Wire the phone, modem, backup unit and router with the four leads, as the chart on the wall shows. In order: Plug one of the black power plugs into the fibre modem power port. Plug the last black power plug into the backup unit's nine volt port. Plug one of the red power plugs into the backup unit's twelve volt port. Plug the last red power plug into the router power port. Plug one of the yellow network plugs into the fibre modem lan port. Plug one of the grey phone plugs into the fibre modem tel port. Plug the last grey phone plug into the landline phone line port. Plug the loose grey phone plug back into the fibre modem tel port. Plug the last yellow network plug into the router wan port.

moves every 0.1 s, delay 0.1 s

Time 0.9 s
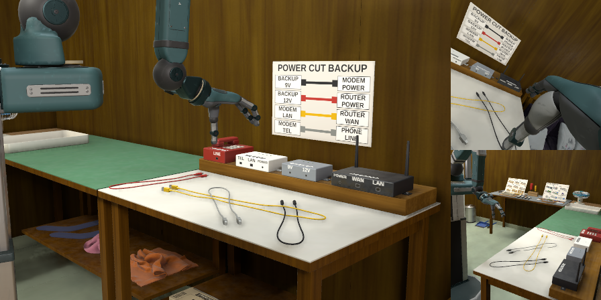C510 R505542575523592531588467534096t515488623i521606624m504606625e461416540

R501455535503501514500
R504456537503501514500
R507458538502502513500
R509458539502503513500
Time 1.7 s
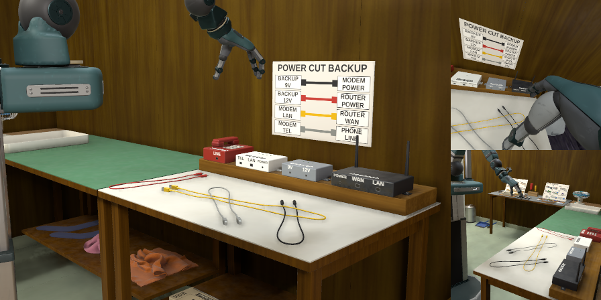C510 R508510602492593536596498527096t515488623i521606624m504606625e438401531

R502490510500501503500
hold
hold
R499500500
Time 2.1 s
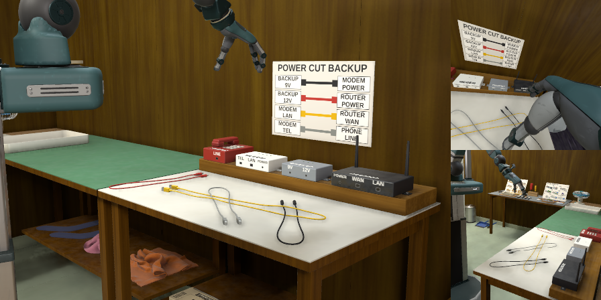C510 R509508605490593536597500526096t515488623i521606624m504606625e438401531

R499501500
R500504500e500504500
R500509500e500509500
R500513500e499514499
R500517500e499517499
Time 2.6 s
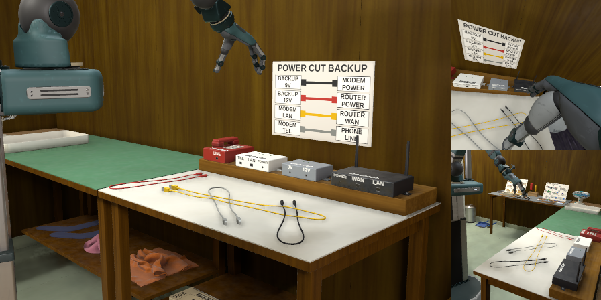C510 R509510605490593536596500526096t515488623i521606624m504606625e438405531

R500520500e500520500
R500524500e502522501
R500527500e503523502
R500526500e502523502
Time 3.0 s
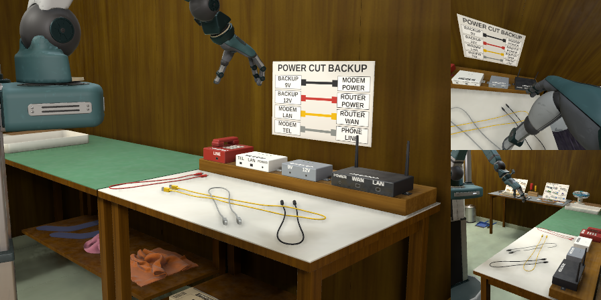C510 R509519605490593536596500526096t515488623i521606624m504606625e438414532

R500523500e500522500
R500521499e499522499
R500521499e499522499
R500522500e500522500
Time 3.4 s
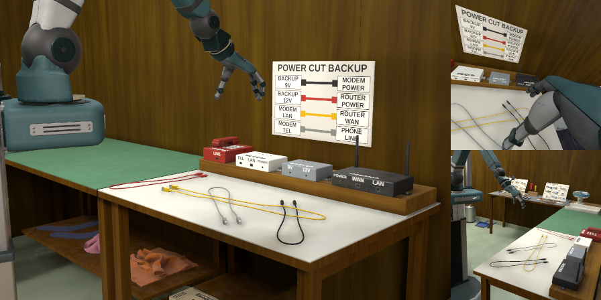C510 R508529605490593536596500526096t515488623i521606624m504606625e438423532

R500522500e501522500
R500521500e500521500
R500520500e500521500
R500521500e500521500
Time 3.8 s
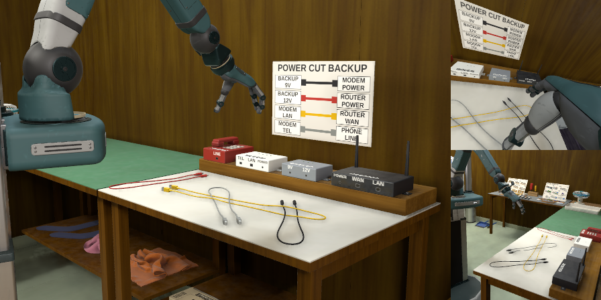C510 R508538605490593536596500526096t515488623i521606624m504606625e438432532

R500521500e500521500
R500521500e500521500
R500520500e500521499
R500521500e500522500
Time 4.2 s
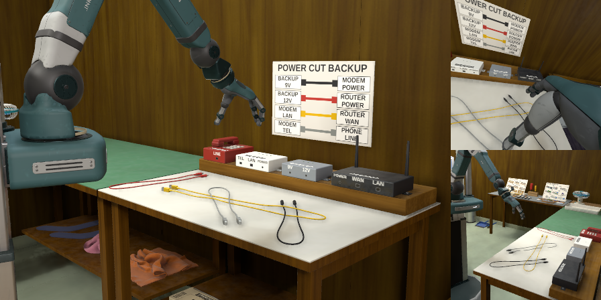C510 R508547605490593536596500526096t515488623i521606624m504606625e438441532

R501522500e500522500
R500522500e500522500
R500522500e500522500
R500521500e500521500
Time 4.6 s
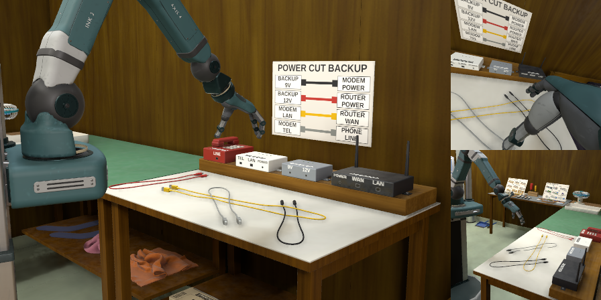C510 R509556605490593536596500526096t515488623i521606624m504606625e438450532

R500521499e500521500
R500520499e500521499
R500521500e500521500
R500521500e500521500
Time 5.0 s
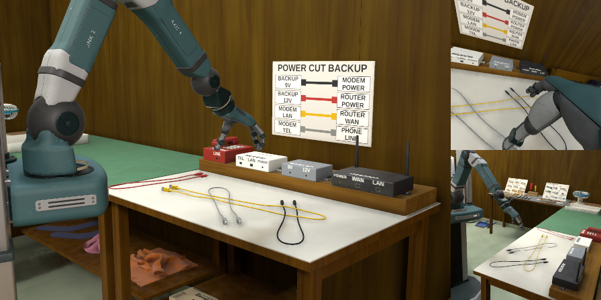C510 R509565604490593536597500526096t515488623i521606624m504606625e438459532

R500521500e500521500
R500521500e500521500
R500520500e500521500
R500519500e499521499
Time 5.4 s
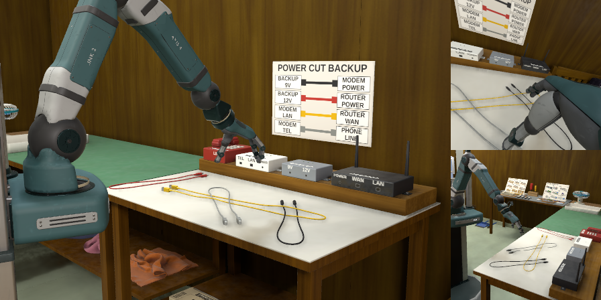C510 R509574605490593536596500526096t515488623i521606624m504606625e438467532

R500515500e497520497
R500511500e497516498
R500507500e499509499
hold
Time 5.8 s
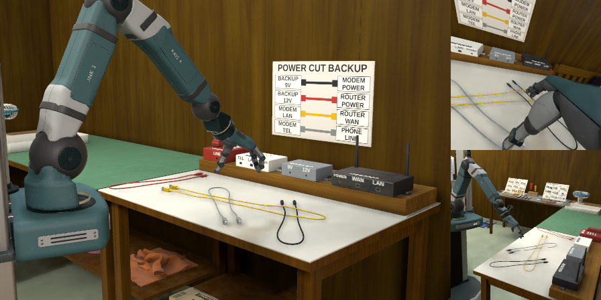C510 R509579605490593536596500526096t515488623i521606624m504606625e437474531

hold
hold
Rm500498500
Ri498500500m500481499
Ri496500500m500456485
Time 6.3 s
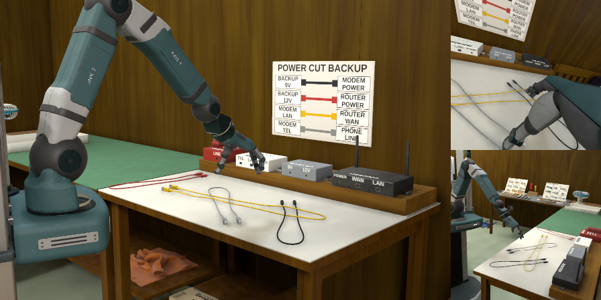C510 R509580605490593536596500526096t515488623i521606624m504601625e438474531

Ri495500500m501445462
Rm502459456
Ri498500500m502482469
Rm501496487
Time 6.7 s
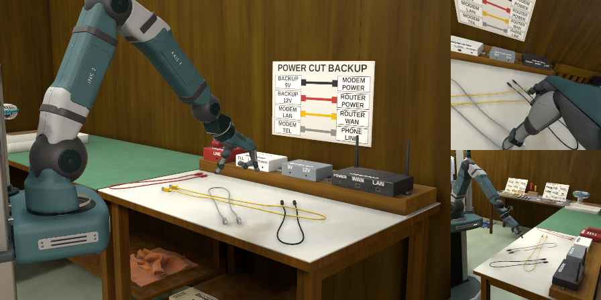C510 R509580605490593536596500526072t515488623i516604624m506544582e438474531

Rm500499494
Rt500501500i499499500m500500495
R503500493500502500500t500511501i500489501
R509500482500504500500t500514501
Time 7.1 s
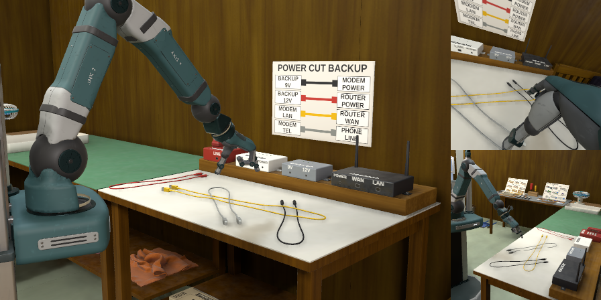C510 R509580604490593536597500525067t515491624i515601625m506544575e438474531

R515500468500507500500t500514499i500485496
R520501458500510500500t500511493i500486488
R524501451500512499500t500513485i500486483
R527501446500513499500t500510484i501490487
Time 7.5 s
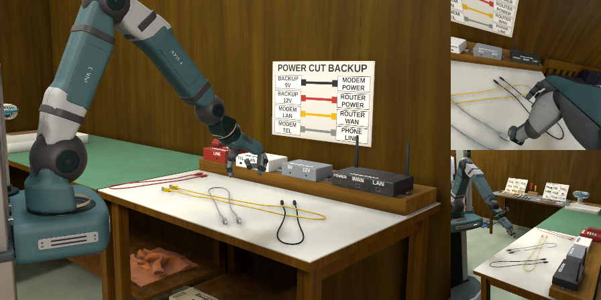C510 R517580588495593537599500513037t516510618i516580614m506544574e437472526

R528500442500514499500t501511489i501490494
R529501440500514500500t501512495i501490499
R529500441499514500500i501489500
R529500441499514499500t501510499i500495500
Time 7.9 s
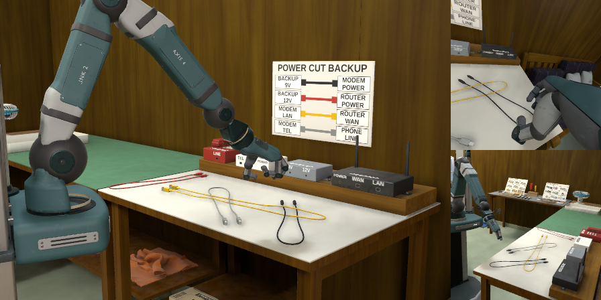C510 R528580566503592538600500493018t517523607i517568608m506544574e439472520

R529500440499514499500t500503500i500499499
R529501440499514499500t500502498i501493496m500500499
R529501439499514499500t500499500i500498500m500500501
R529501439499513499500t501502500m500500501
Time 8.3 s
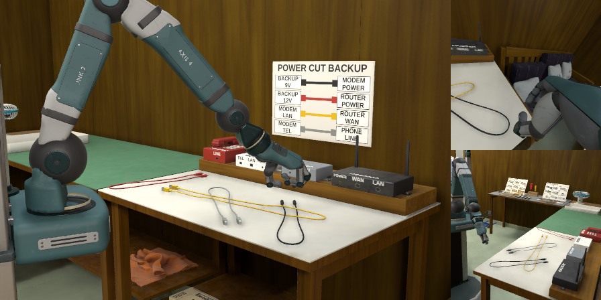C510 R540580543511592536596499474011t517528605i518562606m506544574e443473515

R526500445499512499500t501505499i501496500m500499500
R522500452499510500500t502515494i503486493m500500497
R517500462499508500500t500504499i500496499m500500499
R513500472500506499500t500496502i499506502m500500501
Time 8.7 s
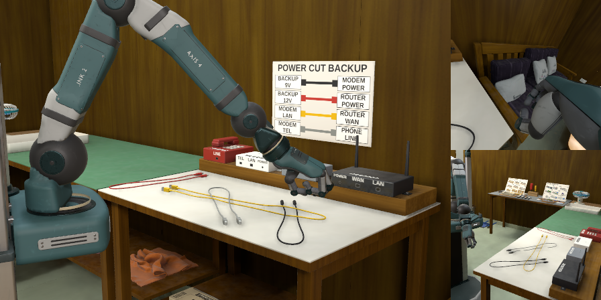C510 R549580524516593534592499460000t518538603i520554603m506543572e447474511

R507500483m500500502
R503500492i499506502
R501500496499500500500
hold
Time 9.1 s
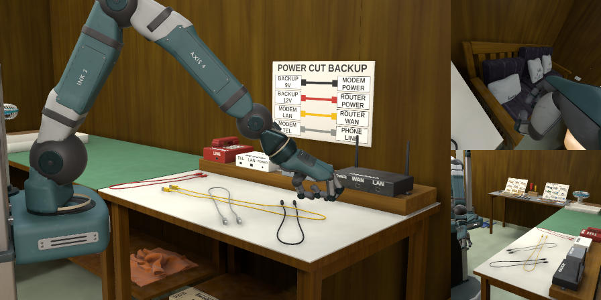C510 R551580520518593533591498458009t518530606i518564607m506543574e448475510

hold
B498500505
B491500519
R499499501 B482499537
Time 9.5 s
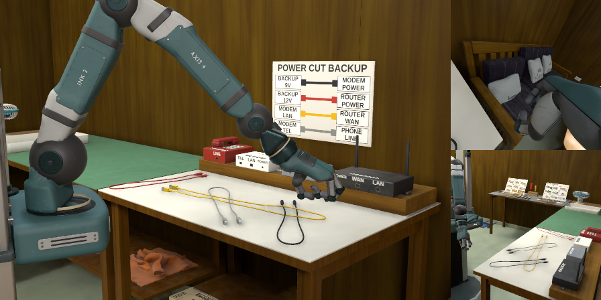C510 R550581522517593533591498460009t518530606i518564608m506543574e447475510

B475499554
R498499501 B470498563
R500501500500500500500 B469498567
R500500500 B470498564
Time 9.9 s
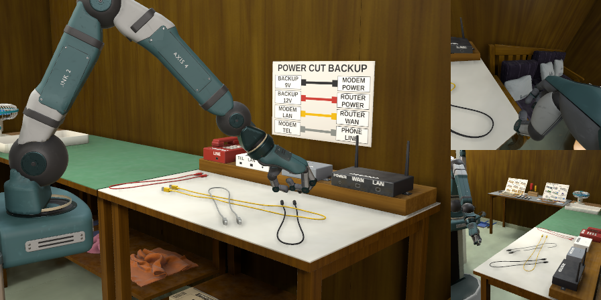C510 R534580542511593536597498476009t518530606i518564608m506543574e435475513

B474499556
B480499542
B488500524
R501501500 B499500511
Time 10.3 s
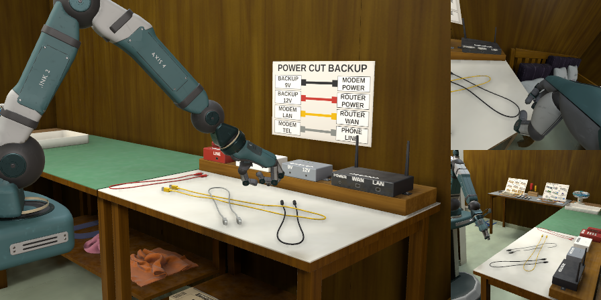C510 R520580555506593537599498489009t518530606i518564608m506543574e426475513

R501501499 B513500513
B528500526
R501501502 B541501540
B552502551
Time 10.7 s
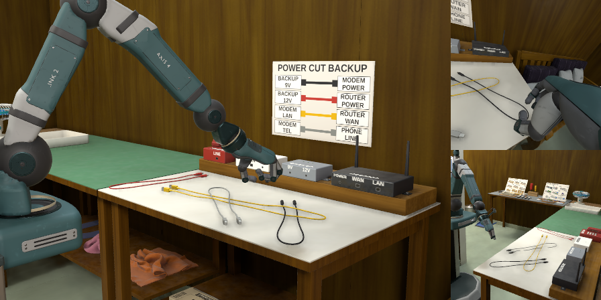C510 R523580570504593538600498495009t518530606i518564608m506543574e431475523

R500500502 B560503559
B563503562
R500500501 B563504562
B559503558
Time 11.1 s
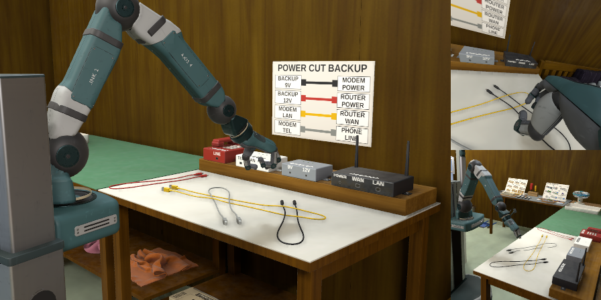C510 R524580613497593538599498513009t518530606i518564608m506543574e442475550

B551503549
B541502539
B528501526
R500499498 B513500510
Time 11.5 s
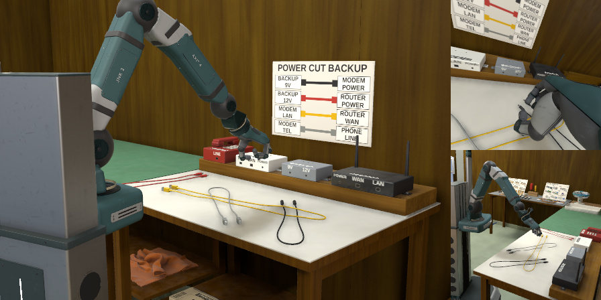C510 R521581642493593537597498524009t518530606i518564608m506543574e447475570

hold
hold
hold
hold
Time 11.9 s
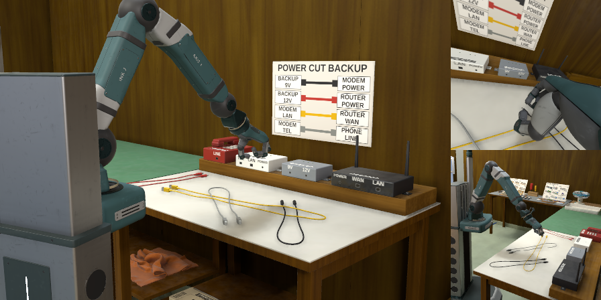C510 R521580642493593537597498524009t518530606i518564608m506543574e448475570

hold
hold
R510505496500502500500
R521511492500504500500
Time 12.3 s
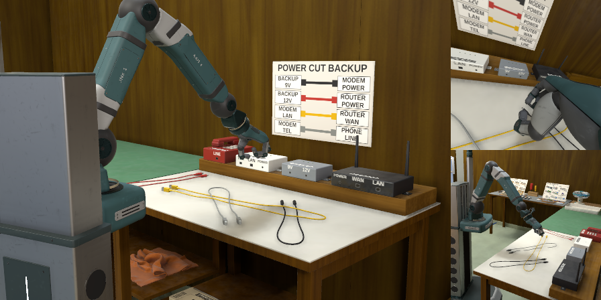C510 R522581642493593537597498523009t518530606i518564608m506543574e448475570

R532518487500506500500
R539521484500507500500
R545525481500508500500
R547527480500508500500
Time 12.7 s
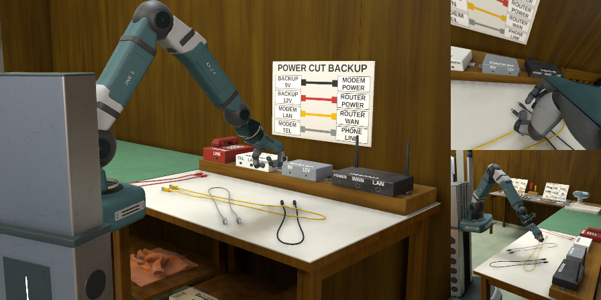C510 R538589636496593537599498514009t518530606i518564608m506543574e459481574

R539528482500507499500
R529528486500505499500
R516524491
R507519496
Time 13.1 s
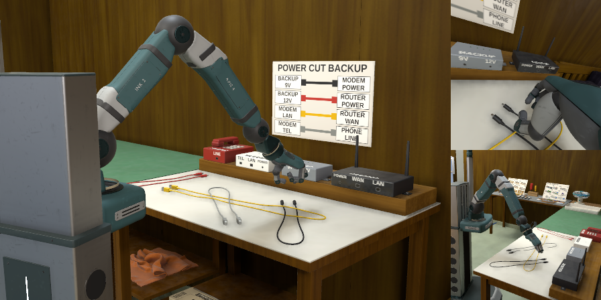C510 R550601631499593537600498507009t518530606i518564608m506543574e470489576

R502510498
hold
hold
R500500499
hold
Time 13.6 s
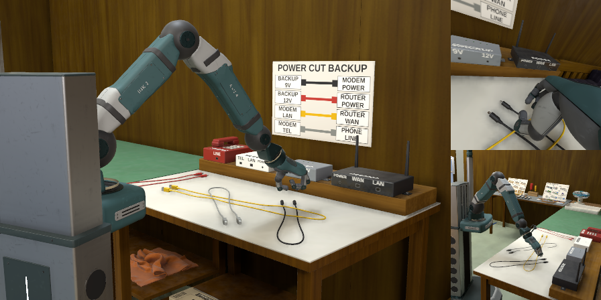C510 R550603630500593537600498507009t518530606i518564608m506543574e471491576

hold
R498503505499497500500
R495507511497494499500t500499500i500501500
R493511517495491498500
R492514520493488498500i500501500
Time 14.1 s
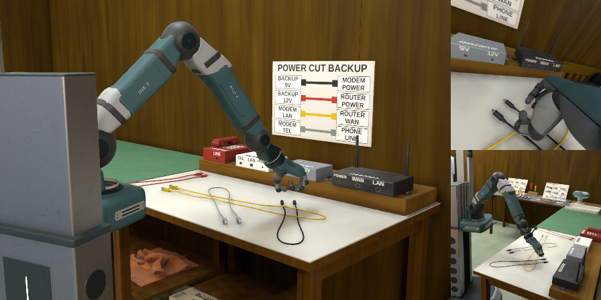C510 R549606634498594533599497514010t518529606i518565608m506543574e472492579

R491518521493488498500
R491520520494489497500
R494520514496492498500
R497519507
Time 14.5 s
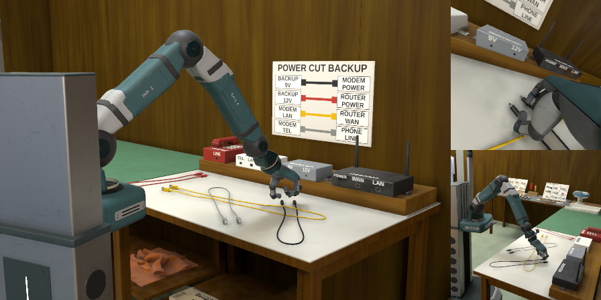C510 R546614641497597525595496530011t518529606i518565608m506543574e474498584

R499516503
R499511501
R499508500t499499500
Ri499502501
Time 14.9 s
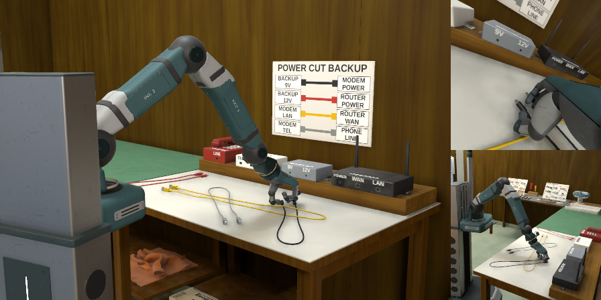C510 R546617642498597525595494531010t518529606i518564607m506543574e476500586

hold
Ri499502502
hold
Ri498503502
Ri498503502
hold
